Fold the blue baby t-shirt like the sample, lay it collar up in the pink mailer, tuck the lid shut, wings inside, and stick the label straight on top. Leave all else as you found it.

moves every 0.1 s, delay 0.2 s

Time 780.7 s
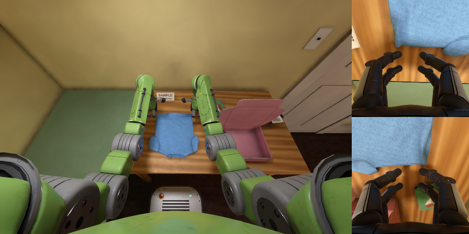C557 R530676369500600500501500600036t519474646i518526646m482526647r482474646e541623295 L463675370500600501499501400036t518526647i518474647m482474646r482526647e454621295 E500557

B511502500
hold
hold
hold
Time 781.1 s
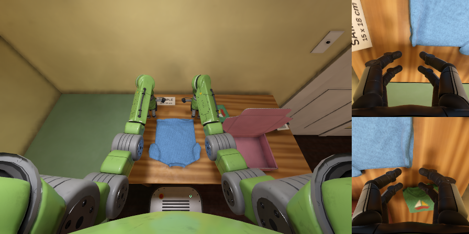C558 R531677366500600499501501600036t519474646i518526646m482526647r482474646e541623287 L463677366500600500499500400036t518526647i518474647m482474646r482526647e455621287 E500557

hold
hold
hold
hold
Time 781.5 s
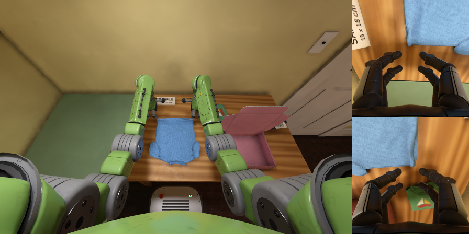C557 R530676369500600500501500600036t519474646i518526646m482526647r482474646e541623294 L463675370500600501499501400036t518526647i518474647m482474646r482526647e454621294 E500557

hold
hold
hold
R500505500e500504503 L500505500e500504503
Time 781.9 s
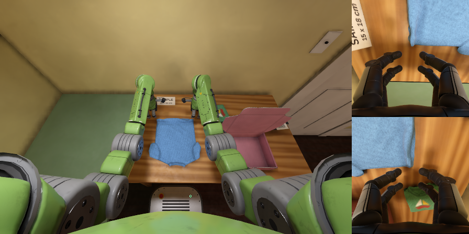C558 R531676367500600500501500600036t519474646i518526646m482526647r482474646e541623291 L463676368500600500499500400036t518526647i518474647m482474646r482526647e454621291 E500557

R500514501e500512503 L500514501e500512503
R500521500e500519502 L500521500e500519502
R500522500e500521501 L500522500e500521501
R500520498e500521501 L500520498e500521501
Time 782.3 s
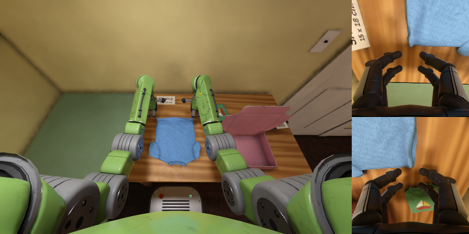C558 R530677368500600500501500600036t519474646i518526646m482526647r482474646e541625292 L463676369500600500499500400036t518526647i518474647m482474646r482526647e454623292 E500557

R500515498e500518502 L500515498e500519502
R500507498e500510502 L500507498
L500501499
hold
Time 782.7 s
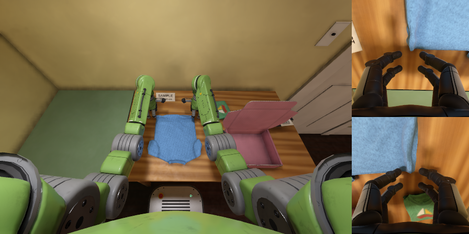C558 R530676368500600500501500600036t519474646i518526646m482526647r482474646e541623292 L463676369500600500499500400036t518526647i518474647m482474646r482526647e454622292 E500557

hold
hold
R498497499500497500500t500501500i500499500m500498500r500501500 L499497494500503500500t500498500i500502500m500501500r500498500
R494495498500493500500t500502499i500497499m500496499r500503499 L499494489500507500500i500503499m500502499r500497499
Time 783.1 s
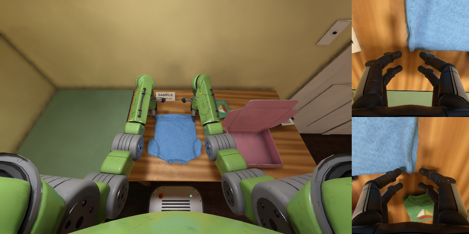C558 R530676368500600500501500600036t519474646i518526646m482526647r482474646e541623292 L463676368500600500498500400036t518526647i518474647m482474646r482526647e454621292 E500557

R489492497500489500500t500508498i500488497m500487497r500512497 L498491484500511500500t500492498i500512497m500511497r500488497
R486490497500486500500t500501500i500499500m500498500r500501500 L497489480500515500500t500499500i500501500m500500501r500499500
R485490497500484500500t500506499i500491498m500491498r500509498 L497489478500516500500t500494498i500508498m500507498r500492498
R484490497500484500500t500498502i500504502m500505502r500496502 L498489478499516500500t500502501i500496502m500497502r500504502
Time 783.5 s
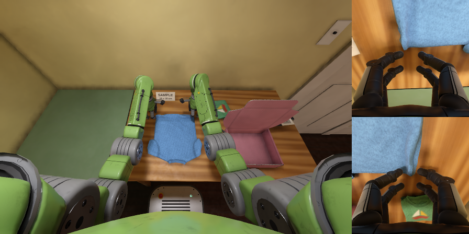C558 R525673367500600500483500598025t519479645i518520645m482518645r482480645e539622292 L462672361500600501480501402025t518521646i518480645m482479646r482520645e454623286 E500557

R484491497500484500500 L498491478499516500500
R483493497500484500500 L498492479499516500500
R483495496500484500500 L499494479499516500500
R482495496500484501500t500499500 L499495479499516500500i500499500r500501500
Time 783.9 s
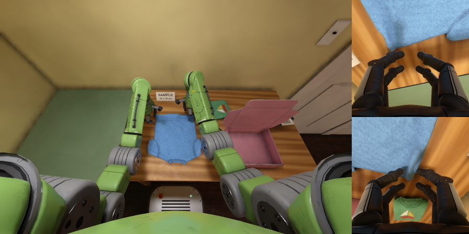C558 R519670367500600500462500592028t519478647i518522647m482522647r482478646e536620292 L461668354500600501460501408028t518522646i518478647m482477647r482522647e453625278 E500557

R482497496500484501500 L500497480499516500500
R481498496500485500500 L500498480499516500500
R480499496500485500500 L500499481499516501500
R480499496501484500500e495499502 L500500481500515500500e499499484
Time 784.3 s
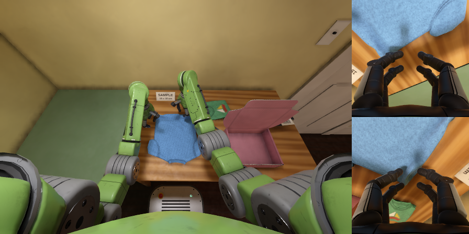C558 R510669365500600500439500579030t519477647i518523647m482522647r482478647e533618292 L460667344500600500437500423029t518522647i518477647m482477647r482523647e452626271 E500557

R480500495501484500500e495501500 L500500481500515500500e499497483
R479501495500484500500 L500501480499516500500e499499484
R478502495500484500500 L501501481499516500500
R477501495500484501500 L501501482500516500500
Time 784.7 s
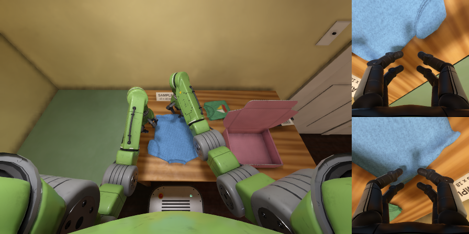C558 R500670364501600500421501562030t519477647i518523647m482522647r482478647e529619293 L460668336500600500420500440029t518522647i518477647m482477647r482523647e452627263 E500557

R477502494500485501500 L501502481500516500500
R477502494500485500500 L501502481500516500500
R477503493500484500500 L501502482499515500500
R476504493500484501500 L501503482499515500500
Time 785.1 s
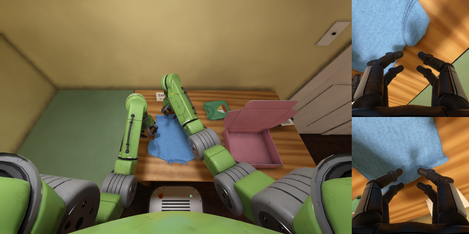C558 R490671362500600500409501542030t519477647i518523647m482522647r482478647e524617293 L460669328500600501408500461029t518522647i518477647m482477647r482523647e451629256 E500557

R475505494501484501500 L501504482500516500500
R474506493501484500500 L500506482500516501500
R474507493500484500500 L501507483500516501500
R475508493500485501500 L501507484500515500500
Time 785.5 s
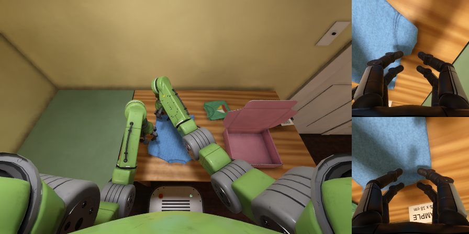C558 R479674359501600500402501518030t519477647i518523647m482522647r482478647e519616293 L460671321500600500401500484029t518522647i518477647m482477647r482523647e450631249 E500557

R479506494501488501500 L501505487499512500500
R485504495501491500500 L501504490499509500500
R493502497500495500500 L501503494
L501501498500501500500
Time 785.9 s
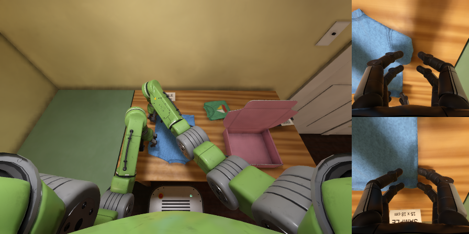C558 R470677358501600500400501501030t519477647i518523647m482522647r482478647e514615293 L461674316500600500400500501029t518522647i518477647m482477647r482523647e449633243 E500557

hold
hold
L501499499
hold
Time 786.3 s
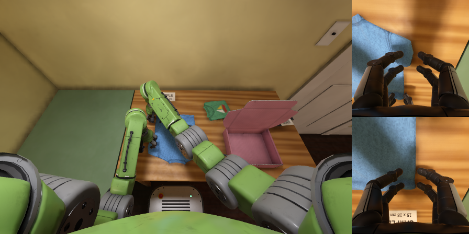C558 R470677358500600500400500501030t519477647i518523647m482522647r482478647e513614294 L461674316500600500400500501029t518522647i518477647m482477647r482523647e449634243 E500557

L501499499
R501499500 L502499500
hold
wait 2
R501501499 L501502499
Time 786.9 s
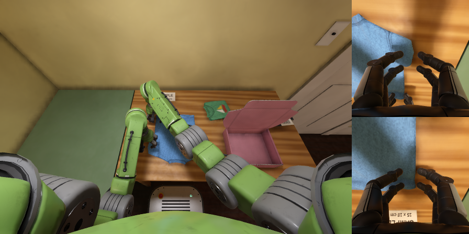C558 R470677358500600500400500501030t519477647i518523647m482522647r482478647e513614294 L461674316500600500400500501029t518522647i518477647m482477647r482523647e449633243 E500557

R501503499 L501506499
R501505499 L501509499
R501507500 L501511499
R501509499 L501513499
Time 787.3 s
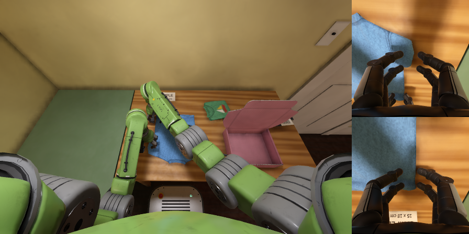C558 R470678358500600500400500501030t519477647i518523647m482522647r482478647e513615294 L461676316500600500400500501029t518522647i518477647m482477647r482523647e449635243 E500557

R501509499 L501513499
R501510499 L501512499
R502510499 L501512499
R501508499 L501510499
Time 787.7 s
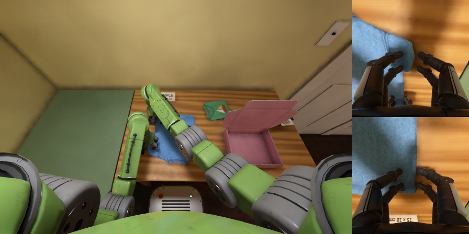C558 R471683358500600500400500501030t519477647i518523647m482522647r482478647e513616294 L461682316500600500400500501029t518522647i518477647m482477647r482523647e449637242 E500557

R501506499 L500507499
hold
hold
hold
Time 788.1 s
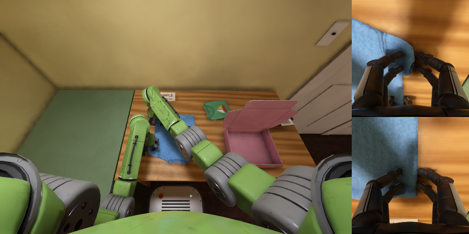C558 R471685358500600500400500501030t519477647i518523647m482522647r482478646e513616294 L461685316500600500400500501029t518522647i518478647m482477647r482523647e449638242 E500557

R502501499t500505500i500495500m500495500r500504500 L502501499t500496500i500504500m500505500r500495500
R503501499m500494500r500505500 L503501499t500495500i500505500
R504500499t500505500i500495500 L504501499t500495500i500505500m500505500r500494500
R504500499t500505500i500494500m500494500r500504500 L504501499t500495500i500505500m500505500r500494500
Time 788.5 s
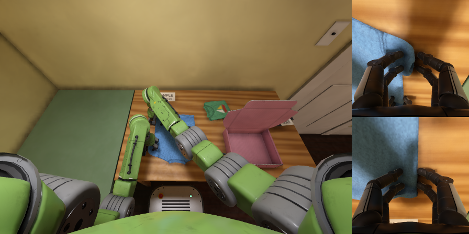C558 R471685358500600500400500501022t519481647i518519647m482518647r482481646e514616294 L462685316500600500400500501022t518519647i518481646m482481647r482519647e449638242 E500557

R504501499t500505500i500495500m500494500r500504500 L503500499t500495500i500504500m500505500r500494500
R504501499t500505500i500494500m500494500r500504500 L503500499t500495500i500504500m500504500r500494500
R504500499t500505500i500494500m500494500r500504501 L504501499t500495500i500504500m500504500r500494500
R504500499t500505500i500494500m500494500r500504501 L504500499t500495500i500504500m500504500r500494499
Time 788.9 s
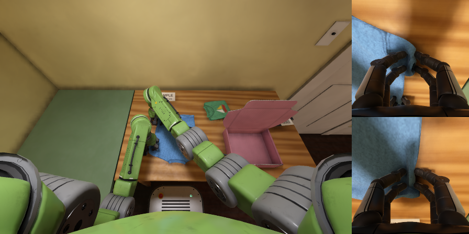C558 R473685358500600500400500501012t519486647i518514647m482513647r482485646e514617294 L463685316500600500400500501013t518514647i518485646m482486646r482513647e449638242 E500557

R504501499t500505500i500494499m500494499r500504500 L504500499t500495500i500504501m500504501r500494500
R504501499t500505500i500494499m500493499r500505500 Lt500495500i500504501m500504501r500494500
Rt500505500i500494499m500493499r500505500 L502500499t500495500i500504501m500504501r500495500
Rt500505500i500494499 Lt500494500i500505500m500506500r500493499
